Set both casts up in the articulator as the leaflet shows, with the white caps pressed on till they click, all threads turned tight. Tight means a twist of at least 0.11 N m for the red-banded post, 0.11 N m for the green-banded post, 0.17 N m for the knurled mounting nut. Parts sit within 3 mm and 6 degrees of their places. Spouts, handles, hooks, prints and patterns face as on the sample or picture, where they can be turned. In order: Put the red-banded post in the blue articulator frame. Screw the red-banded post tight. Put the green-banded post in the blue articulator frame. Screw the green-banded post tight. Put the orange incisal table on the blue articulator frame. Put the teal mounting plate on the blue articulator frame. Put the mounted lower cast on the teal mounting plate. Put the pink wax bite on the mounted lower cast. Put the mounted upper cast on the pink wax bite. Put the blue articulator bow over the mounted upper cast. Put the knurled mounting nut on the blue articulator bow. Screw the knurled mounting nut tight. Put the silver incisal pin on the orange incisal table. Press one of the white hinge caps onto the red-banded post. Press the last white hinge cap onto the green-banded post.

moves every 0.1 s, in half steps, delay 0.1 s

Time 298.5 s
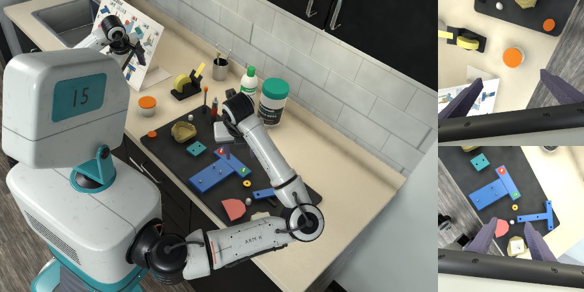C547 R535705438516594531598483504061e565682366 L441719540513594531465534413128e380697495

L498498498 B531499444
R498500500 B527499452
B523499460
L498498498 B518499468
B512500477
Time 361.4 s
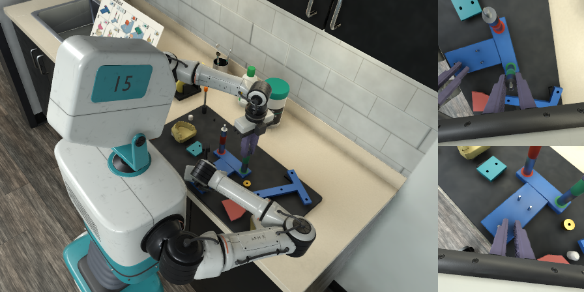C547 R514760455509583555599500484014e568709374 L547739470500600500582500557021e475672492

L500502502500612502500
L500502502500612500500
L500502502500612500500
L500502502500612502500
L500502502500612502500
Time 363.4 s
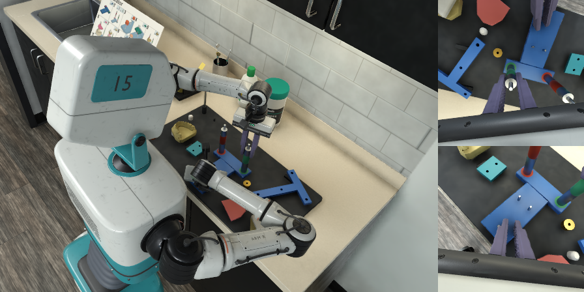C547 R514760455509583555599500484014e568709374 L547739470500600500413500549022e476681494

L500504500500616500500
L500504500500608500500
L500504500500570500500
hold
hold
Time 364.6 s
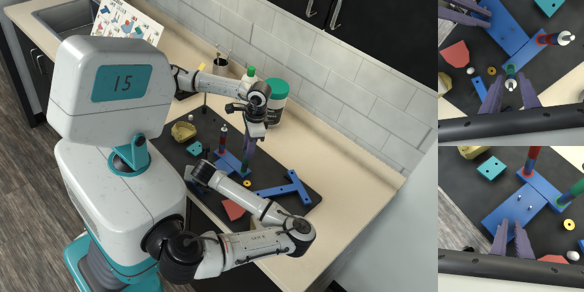C547 R514760455509583555599500484014e568709374 L547740470500600500487500599032e476682494

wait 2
R499500494
R501484488
R507458471496500500500
R514442452492498501500 L500496498500500500503
R538444443488498501500 L500482498
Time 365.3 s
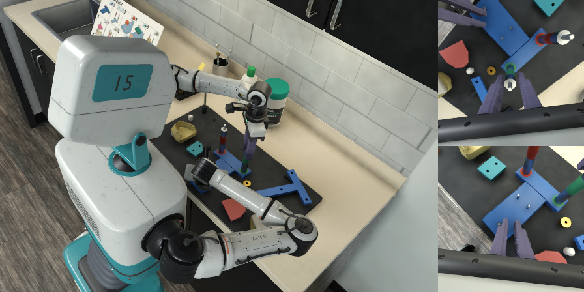C547 R514756452509584553599500484014e569707372 L547740470500600500487500599032e476682494

R557452441482496502500 L498464498
R569458439480496502500 L483458494500498500500
R572462441480496502500 L463464494502494500500
R570462441480496502500 L432484508502490498500
R566464446482496502500 L408502523502488498500
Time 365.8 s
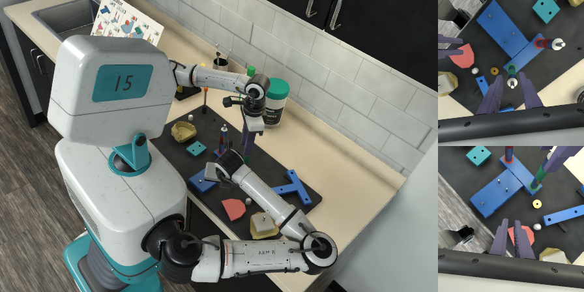C547 R527744438506590542599499487014e574696353 L544732469500600500486500599035e474678496

R549472458486496502500 L399516534502486498500e409506567
R535482472e496484470 L400522540502484496515
R518490486496500498500 L402524544502484496500
L403526546502482498500
L405528547502482498500
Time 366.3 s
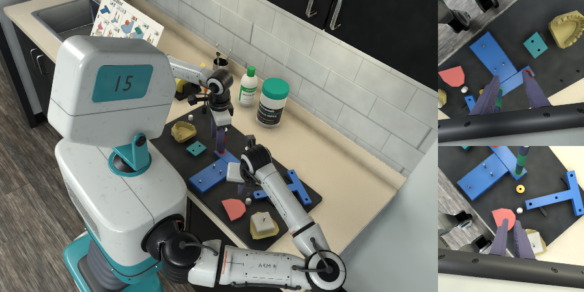C547 R541736426503595531600500490014e574691342 L517735478505600503472498596050e449680512

L405528547502482498500
L405528549502482496500
L407528549502482496500
L409530549502482496500
L409530551502482496500
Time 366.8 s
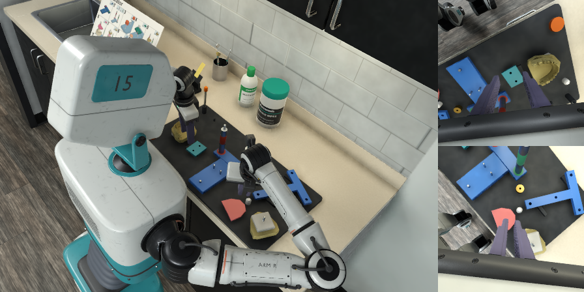C547 R541736426504595531600499490014e574691342 L491742491509599506456498590050e418686519

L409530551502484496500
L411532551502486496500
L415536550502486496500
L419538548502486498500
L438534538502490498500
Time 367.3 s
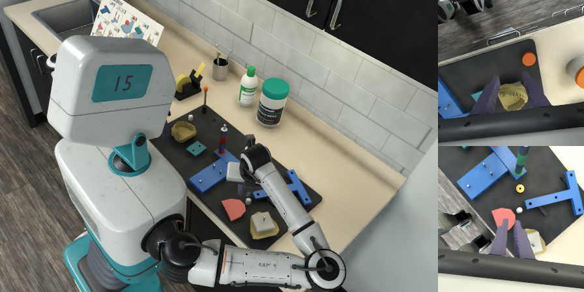C547 R541736426504595531600499490014e574691342 L467751504513599509443500582050e385692511

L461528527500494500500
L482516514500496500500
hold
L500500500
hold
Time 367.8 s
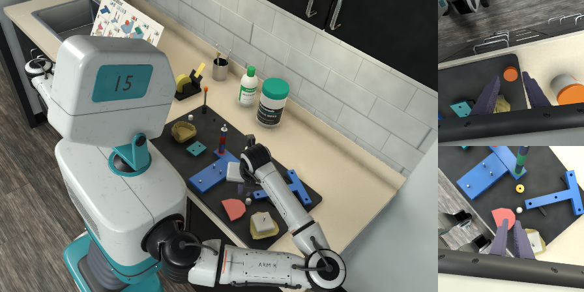C547 R541736426504595531599499490014e574691342 L457757510514598510438501579050e373693503

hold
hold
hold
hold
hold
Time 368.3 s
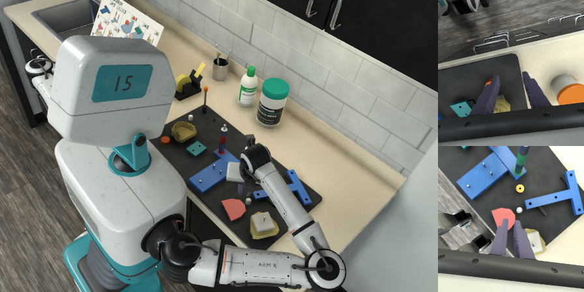C547 R541736426504595531599499490014e574691342 L458757510514598511438500579050e373693503

L515496490
L530492482
L549488474
Re498500500 L559486469e569492540
L548500476
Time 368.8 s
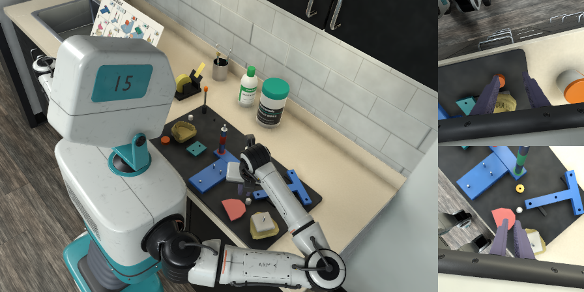C547 R541736426504595531599499490014e574691342 L464755507514598511438500579050e380693508

L529516489
L511516495
hold
hold
hold
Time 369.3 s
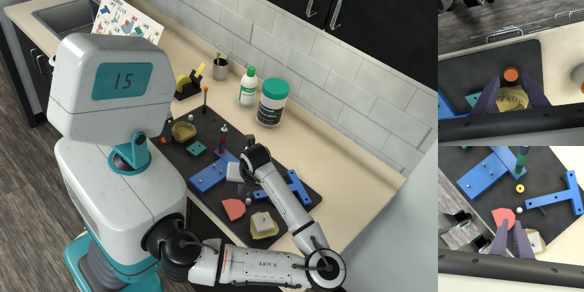C547 R541736426504595531599499490014e574691342 L471757503514598511438500579050e388692512

L502510502
L504522504
L504530504
L504530504
L504524504
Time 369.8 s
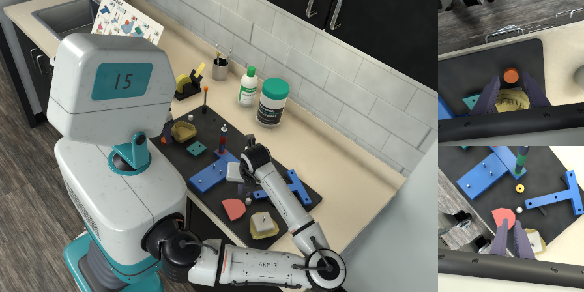C547 R541736426504595531599499490014e574691342 L472760504514598511438500579050e389693513

L502518502
L502510502
hold
hold
L500500500500500500479
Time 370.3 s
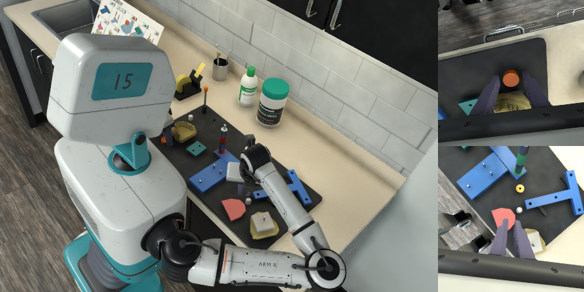C547 R541736426504595531599499490014e574691342 L472765504514598511438500579050e390694513

hold
hold
hold
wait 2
L500496498
L500480498500500500495
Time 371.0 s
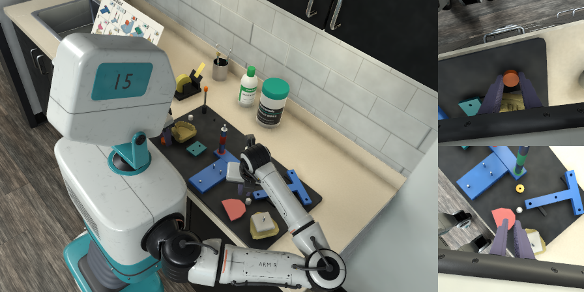C547 R541736426504595531599499490014e574691342 L472765504514598511438500579033e390694513

L504462496
L516444478
L531436456500498502500
L545448436500496502500
L555466423500496500500e597472523
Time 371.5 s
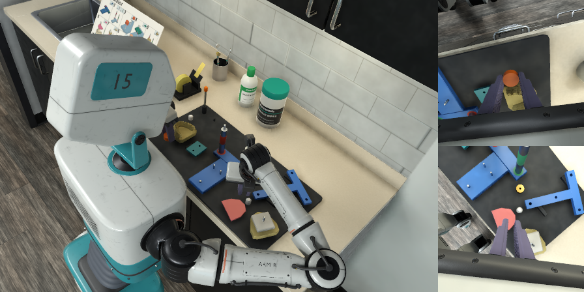C547 R541736426504595531599499490014e574691342 L477752498514598511437500578033e395692515

L559482417500496500500
L558490415498496500500
L560500414498496498500
L560506414498496498500
L560512412498496498500
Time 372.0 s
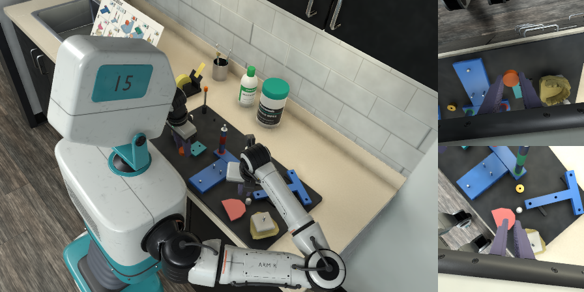C547 R541736426504595531599499490014e574692342 L493749475513598512434500575033e426687519

L558516415500496500500e613494471
L553522423
L545526436500498498500
L526530461
L510526485
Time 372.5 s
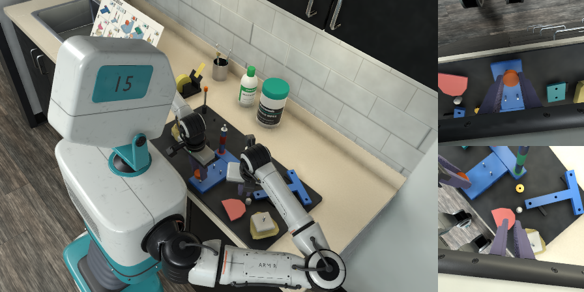C547 R541736426504595531599499490014e574692342 L507754455512598512432499573033e456687510

L502516498
hold
hold
hold
L500502500
L500506502
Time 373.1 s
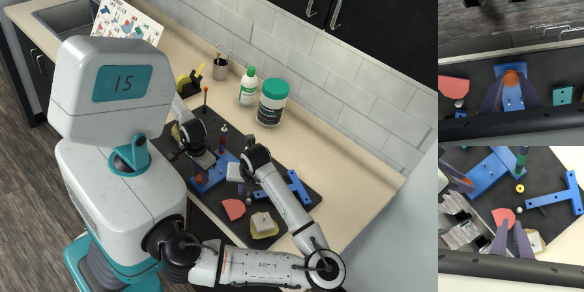C547 R541736426504595531599499490014e574692342 L508757454513598512432500573033e458689509

L500510502
L500512502
L500512502
L500512500
L500512500
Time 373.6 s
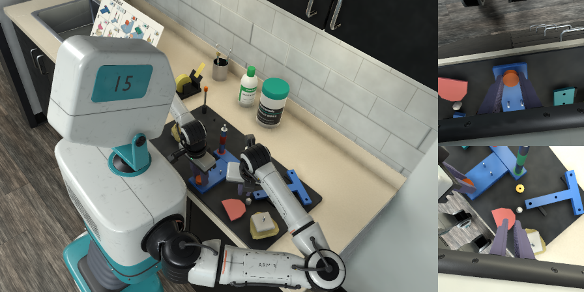C547 R541736426504595531599499490014e574692342 L508760455513598512432500573033e458691509

hold
L500500500
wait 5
L500500500500500500514
hold
hold
hold
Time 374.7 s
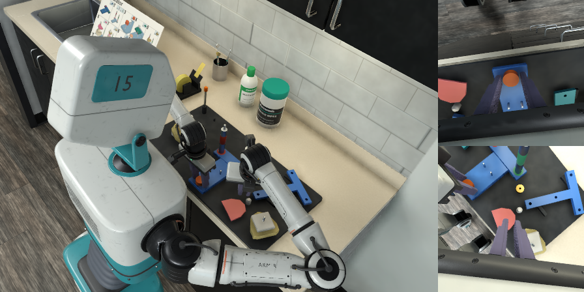C547 R541736426504595531599499490014e574692342 L508761455513598512432500573047e458691509

hold
L500490500500498498500
L498476500500494498500
L495472511496486498500
L493478523492474497500
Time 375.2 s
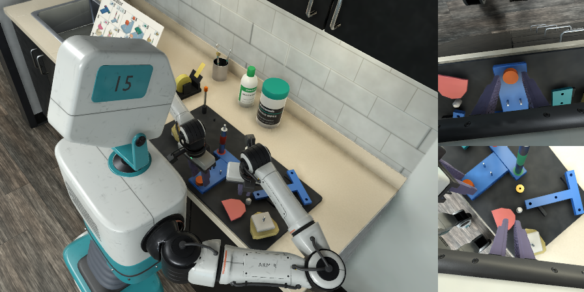C547 R541736426504595531599499490014e574692342 L507758455513598512430501571047e457690509

L494484531490468497500
L494488531490466497500
L496490531492466497500
L496492531492466499535
L496494531490466499500
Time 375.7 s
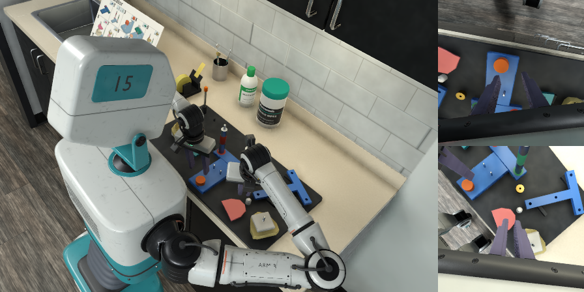C547 R541736426504595531599499490014e574692342 L506754463513599507412509547047e447690514

L496496531490466497500
L495496529492466499500
L495496527492466499500
L497496527490466499500
L497498529490466499500
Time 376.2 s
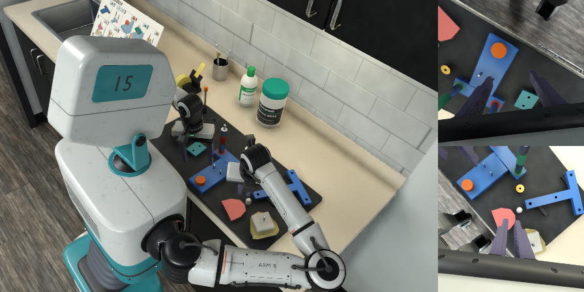C547 R541736426504595531599499490014e574692342 L504752471513599502402513515082e438691517

L497498529492466501500
L497498527492466501500
L497498527490466501500
L495498529490466499500
L495498529490466501500
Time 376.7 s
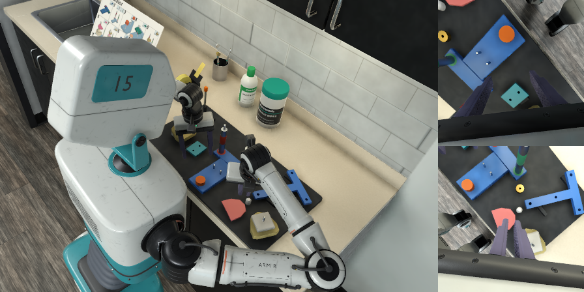C547 R541736426504595531599499490014e574692342 L503752478513599497402512482082e431692518

L497500529492466501500
L498500530492466501500e476496501
L496500531490466503500
L496500531490466503500
L498504532490466503500
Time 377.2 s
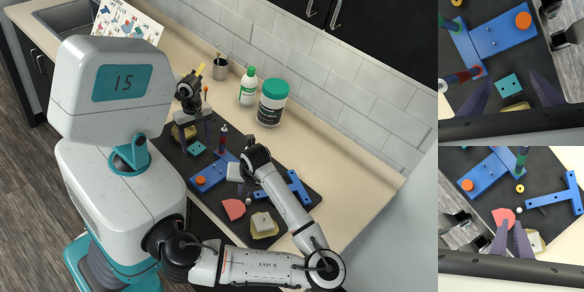C547 R541736426504595531599499490014e574692342 L502752486513599493414507450082e425692519

L498506534492466503500
L496508533492468503500
L497510527492474503500
L500514518494480503500
L501510508
